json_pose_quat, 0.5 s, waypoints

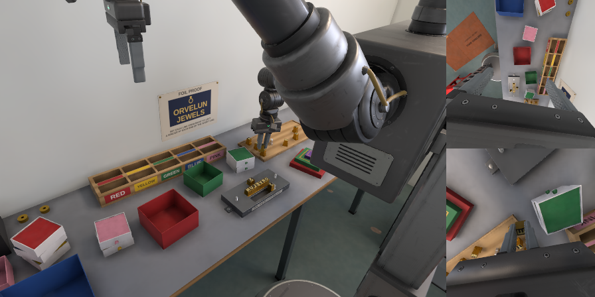R 476 -145 88, 3 4 -100, 46 89 5, 17. L 447 402 527, 0 0 -100, 96 -27 0, 110. Base. Camera -70 665 703, 57 -60 -55, -70 -71 4
{"right": {"position": [0.476, -0.145, 0.088], "rotation": [0.010, 0.237, 0.971, 0.021], "gripper": 0.017}, "left": {"position": [0.447, 0.402, 0.527], "rotation": [0.001, 0.797, 0.604, 0.000], "gripper": 0.110}, "base": [0.000, 0.000, 0.000]}

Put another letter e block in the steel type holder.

{"right": {"position": [0.363, -0.032, 0.088], "rotation": [0.030, 0.633, 0.773, 0.035], "gripper": 0.000}, "left": {"position": [0.447, 0.402, 0.526], "rotation": [0.000, 0.798, 0.603, 0.001]}}
